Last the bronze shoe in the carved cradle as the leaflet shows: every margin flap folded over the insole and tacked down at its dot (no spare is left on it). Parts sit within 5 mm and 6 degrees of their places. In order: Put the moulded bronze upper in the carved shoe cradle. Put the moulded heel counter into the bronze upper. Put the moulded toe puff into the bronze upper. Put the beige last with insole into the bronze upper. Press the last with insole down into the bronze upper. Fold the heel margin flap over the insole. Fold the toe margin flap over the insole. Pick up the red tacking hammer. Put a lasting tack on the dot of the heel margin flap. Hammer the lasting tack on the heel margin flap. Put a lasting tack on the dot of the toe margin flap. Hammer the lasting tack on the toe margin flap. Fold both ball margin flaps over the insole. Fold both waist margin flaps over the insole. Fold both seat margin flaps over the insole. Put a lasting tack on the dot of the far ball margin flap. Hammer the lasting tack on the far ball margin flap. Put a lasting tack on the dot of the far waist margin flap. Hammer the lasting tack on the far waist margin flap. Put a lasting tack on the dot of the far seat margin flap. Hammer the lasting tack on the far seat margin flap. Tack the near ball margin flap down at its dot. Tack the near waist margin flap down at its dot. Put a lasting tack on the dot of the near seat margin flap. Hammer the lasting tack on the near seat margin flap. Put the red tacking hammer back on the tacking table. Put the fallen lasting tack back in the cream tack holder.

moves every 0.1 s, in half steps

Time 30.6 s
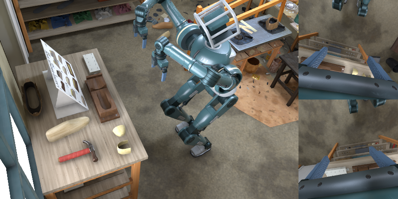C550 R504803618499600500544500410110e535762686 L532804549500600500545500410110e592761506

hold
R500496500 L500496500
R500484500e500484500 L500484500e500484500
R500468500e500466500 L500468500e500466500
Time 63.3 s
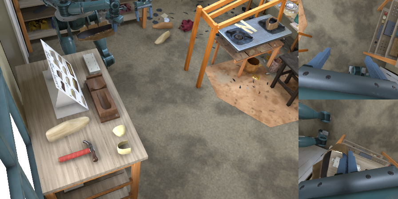C550 R462815658497600504586504449003e389771648 L512823705516594470412500452095e513775796

R500500500 B501503497
B502506495
B503509493
B503511491
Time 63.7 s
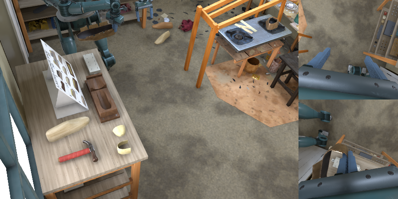C550 R463815657497600504585504448003e391771649 L514823704516594470412500453095e516775794

B504513489
B505515487
B506518485
B506520483
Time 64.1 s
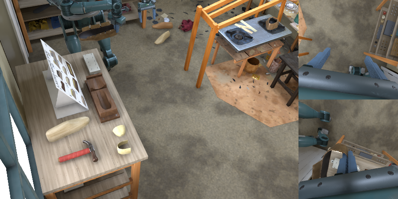C550 R466815656497600504583504444003e393771650 L519823700515594469410500457095e525775791

B507521481
B508523479
B508526478
B508528477
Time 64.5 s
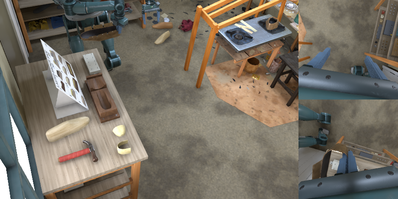C550 R470815653498600504579504439003e398771652 L526823694513594468407500463095e538775784

B509529475
B510530474
B511532473
B511533471
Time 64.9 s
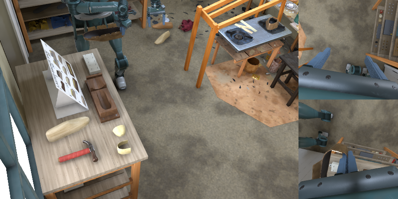C550 R476815650498600504574504433003e404771655 L535823686510594467405500470095e554775775

B511534470
B512535469
B512537469
B512537468
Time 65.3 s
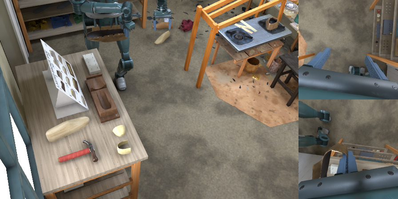C550 R483815645498600504567504426003e411771657 L545823676507594466402500479095e572775762

B513538467
B513538467
B513539467
B513539466
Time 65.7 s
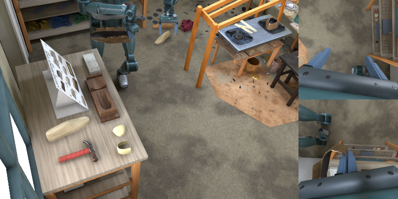C550 R489815639499600504559504420003e419771658 L554823663503594466401500489095e590775747

B513539466
B513538467
B513538467
B513538467
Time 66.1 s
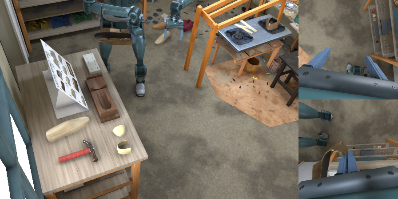C550 R495815633499600504551504414003e427771659 L562823650500594466400500500095e606775729

B512538467
B512537468
B512536469
B512535470
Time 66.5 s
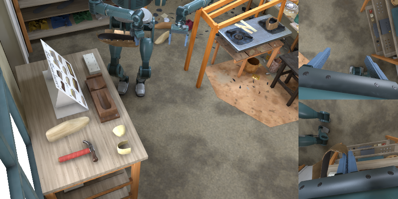C550 R500815626500600505542504409003e435771659 L568823636496594466400500510095e620775711

B511534470
B511533471
B510532473
B510530475
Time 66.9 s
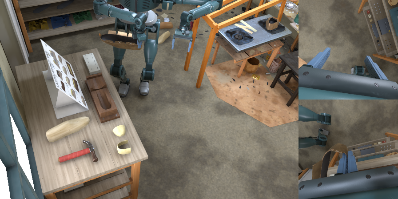C550 R504815619500600505534504406003e442771658 L573823624493594466402500519095e631775693

B509528476
B509527477
B508525478
B507523480
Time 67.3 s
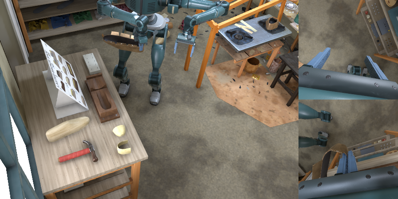C550 R507815614500600505527504404003e448771657 L576823613491594467403500526095e639775678

B506521482
B506519484
B506517485
B505515487
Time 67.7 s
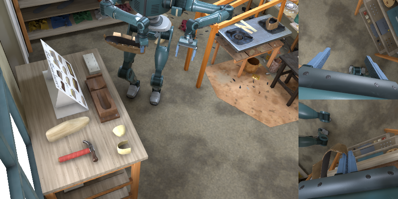C550 R508815610500600505522504402003e451771656 L577823606489594467405500531095e643775667

B504512489
B503510492
B502508494
B501505495
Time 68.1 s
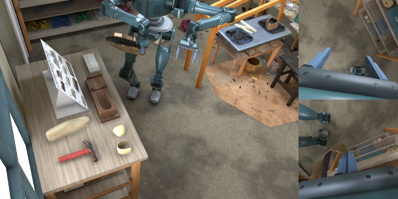C550 R509815608501600505519504402003e454771655 L578823601488594468406500533095e646775661

B501502497
hold
B502502498
B503506495
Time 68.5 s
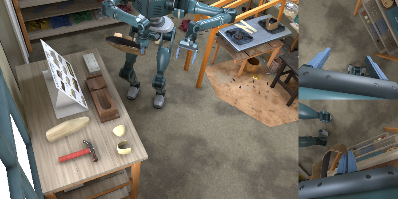C550 R509815607501600504518504402003e454771655 L577823600488594468406500534095e646775660

B505509492
B508511489
B510513487
B511515484
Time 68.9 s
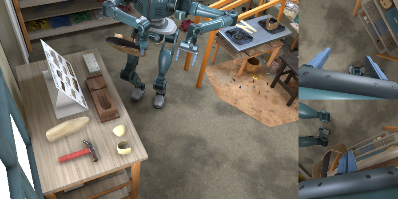C550 R509815603501600504515504401003e455771653 L577823594487594468407500537095e647775651

B513518482
B515521479
B517523477
B518524475
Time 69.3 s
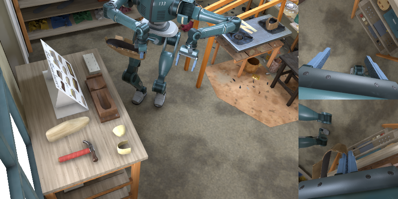C550 R507815596501600504509504400003e457771649 L575823582485594469410500543095e649775635

B519526473
B521529471
B523531469
B524532467
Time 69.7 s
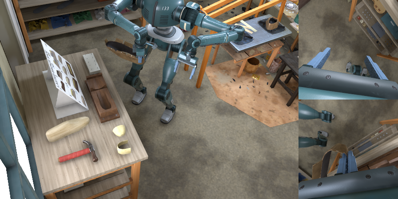C550 R505815585502600504500504400003e460771642 L571823566482594470414500551095e650775611

B524533466
B525534465
B527535463
B528536462
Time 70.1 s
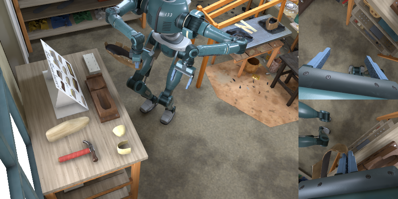C550 R501815573502600504489504401003e462771635 L564823547479594473420500560095e647775583

B528537462
B528538462
B528538461
B529538461
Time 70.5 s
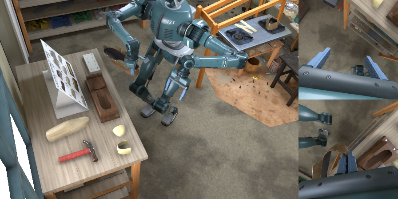C550 R495815560502600504477504403003e463771626 L555823526476594475428500569095e641775553

B529538461
B528537461
B528537461
B528537462
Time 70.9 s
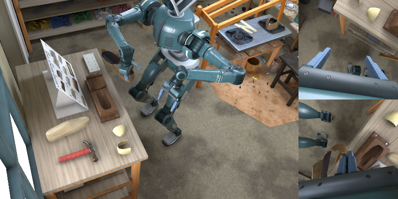C550 R487815548503600503466504406003e463771617 L542823507473594478437500577095e631775523

B527536463
B526535464
B525533466
B524532467
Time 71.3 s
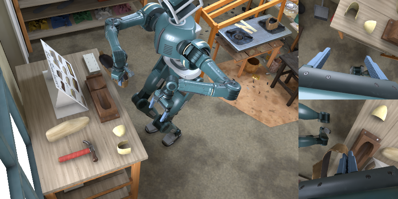C550 R478815537503600503455504411003e463771609 L529823490471594482446500584095e619775496

B523531468
B521530470
B520528472
B519525474
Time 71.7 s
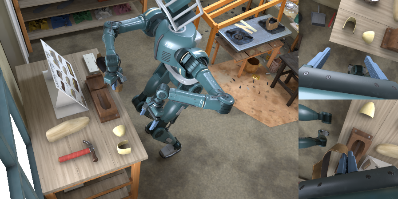C550 R470815529504600503447504415003e462771602 L516823478469594484454500589095e607775475

B518523476
B516521478
B513519480
B511517483
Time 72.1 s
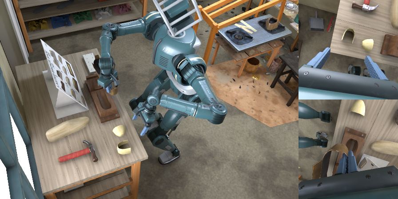C550 R463815524504600503441504419003e460771597 L506823469468594487460500592095e596775460

B510514486
B509512489
B507509491
B504506493
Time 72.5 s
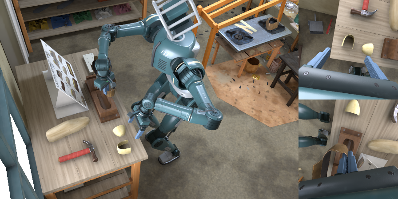C550 R460815521504600503438504421003e459771594 L500823465468594488464500593095e590775453

B502503496
hold
hold
R498508500 L498514500
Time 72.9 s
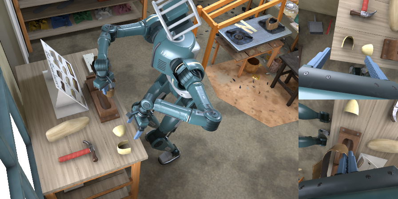C550 R459815521504600502438504422003e459771594 L499823465468594488464500593095e589775452

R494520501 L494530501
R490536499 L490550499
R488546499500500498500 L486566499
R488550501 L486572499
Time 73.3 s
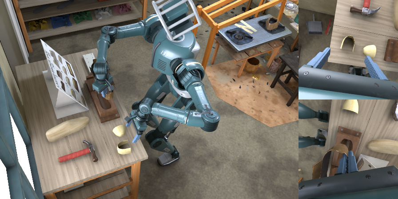C550 R457823521504600502438505422003e458775594 L497833465468594488464500593095e586776451

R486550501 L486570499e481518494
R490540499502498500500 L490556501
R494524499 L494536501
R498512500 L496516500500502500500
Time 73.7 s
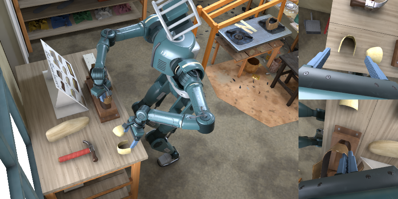C550 R455831521505600503439505421003e458779594 L495845464468594488464500593095e582778450

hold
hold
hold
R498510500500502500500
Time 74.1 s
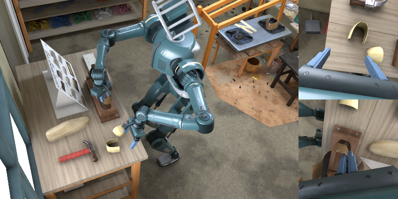C550 R455832521505600503438505421003e458779594 L495846465468594488465500594095e582778450

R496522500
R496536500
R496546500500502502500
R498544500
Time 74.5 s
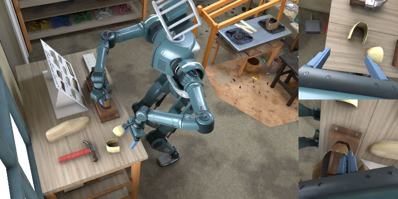C550 R454840521505600503437505422003e458783594 L495846465468594488465500594095e582778450

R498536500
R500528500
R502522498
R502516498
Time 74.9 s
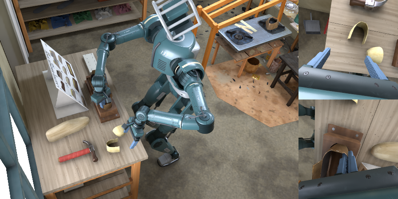C550 R454846521504600503437505423003e458787593 L495846465468594488465500594095e582778450

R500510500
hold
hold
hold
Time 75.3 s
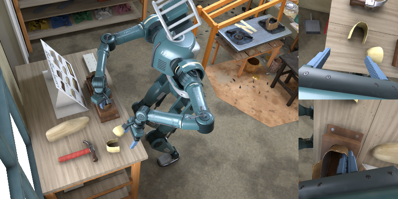C550 R454848521504600503437505422003e458787594 L495846465468594488465500594095e582778450

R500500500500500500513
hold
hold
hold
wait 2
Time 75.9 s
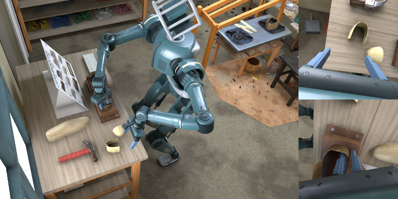C550 R454848521504600503437505422016e458787594 L495846465468594488465500594095e582778450

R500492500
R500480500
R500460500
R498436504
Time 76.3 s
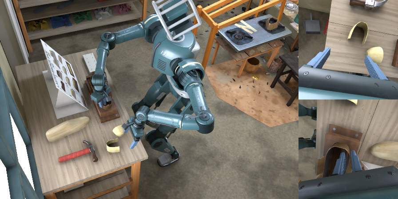C550 R454841521504600503437505422016e458785594 L495846465468594488465500594095e582778450

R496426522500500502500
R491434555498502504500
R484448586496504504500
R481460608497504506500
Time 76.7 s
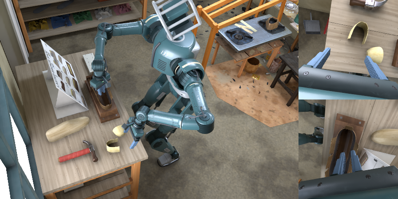C550 R451827535501600500436501423016e453777606 L495846465468594488465500594095e582778450

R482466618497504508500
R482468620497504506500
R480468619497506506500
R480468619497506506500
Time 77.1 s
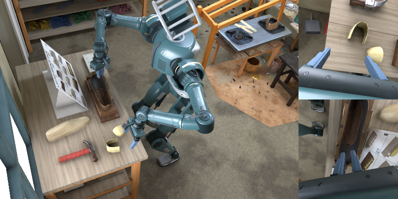C550 R447820561494600497433494426016e449774634 L495846465468594488465500594095e582778450

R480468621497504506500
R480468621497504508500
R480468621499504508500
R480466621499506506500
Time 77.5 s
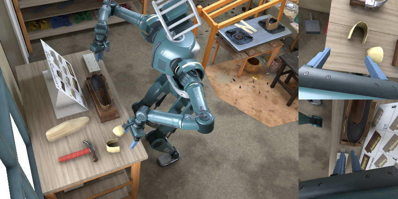C550 R443813588487599494431487428016e455773661 L495846465468594488465500594095e582778450

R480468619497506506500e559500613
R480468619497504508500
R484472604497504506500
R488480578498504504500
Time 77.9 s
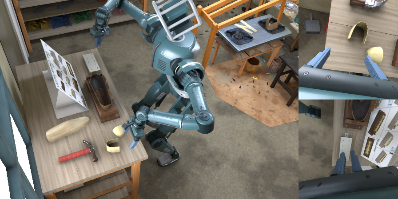C550 R439806612482598492429481432016e468775683 L495846465468594488465500594095e582779450

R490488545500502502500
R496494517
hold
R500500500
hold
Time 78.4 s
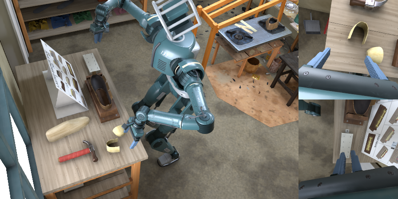C550 R438805616481598492429481432016e472776687 L495846465468594488465500594095e582779450

L492500501
L480498502500504500500
L464498504500510500500
L446498505500514500500
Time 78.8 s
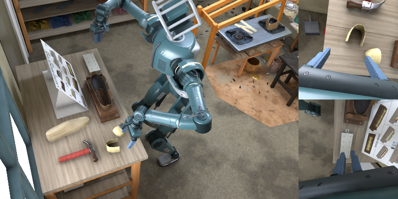C550 R438805616481598492429481432016e472776687 L490846465468594489468500595095e578777450

L444498506500514500500
L458498504500512500500
R500500500 L474498503
L490498501500502502500
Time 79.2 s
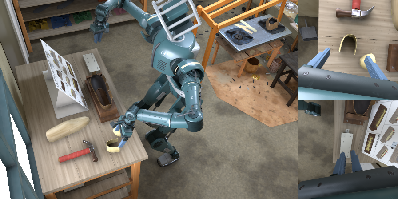C550 R438805616481598492429481432016e472776687 L481846466467594492476500597095e568775450

L498500500
hold
hold
L498516498
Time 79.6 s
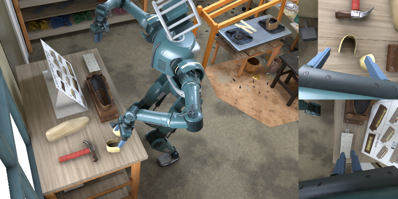C550 R438805616481598492429481432016e472776687 L480846466466594492477500597095e568775450

L496534496e484498502
L492554497498500500500e478508500
L490564497e472516501
L492560497
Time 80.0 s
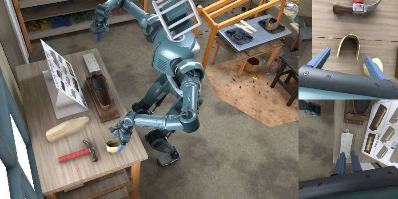C550 R438805616481598492429481432016e472775687 L479858465467594491477501597095e564777450

L492546497
L494530499
L496518498
L498508500
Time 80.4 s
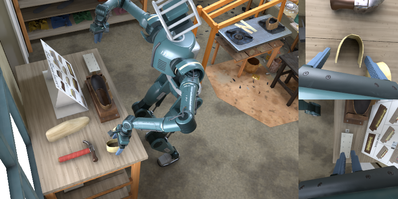C550 R438805616481598492429481432016e472775687 L478864465467594491477501597095e560780450

hold
L500500500
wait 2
L500502500502502500500
L498504500502502500465
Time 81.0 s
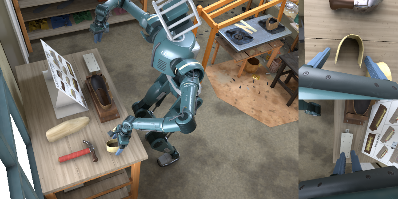C550 R438805616481598492429481432016e472775687 L478865465467594492477500597095e560780450

hold
hold
hold
hold
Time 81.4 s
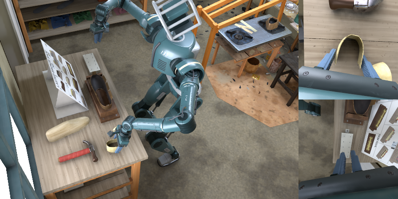C550 R438805616481598492429481432016e472775687 L477865465467594492477500597064e560780450

hold
hold
hold
L500500500500500500497
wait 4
R502502480493500495506 L500492500
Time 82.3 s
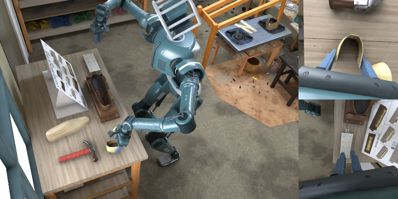C550 R438805616481598492429481432016e472775687 L477865465467594492477500597062e560780450

R506504455484502485500 L500480500
R509506425476504476500 L502462500502500502500
R512506402469506469500 L504448498505502506500
R515504392464506465500 L505446491514506515500
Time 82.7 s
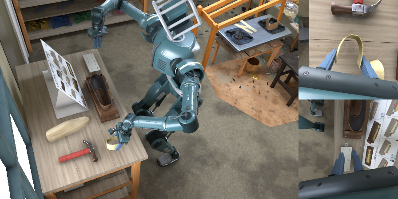C550 R440806600498597475424482437022e466776681 L478857464465593494478498598062e564778450

R515504388464506463500e468506459 L505450487525510526500
R513502388464504463500 L505456493533512533500
R511500390462506466500 L500458504536514535500
R511502390462506464500 L494458519534514537500
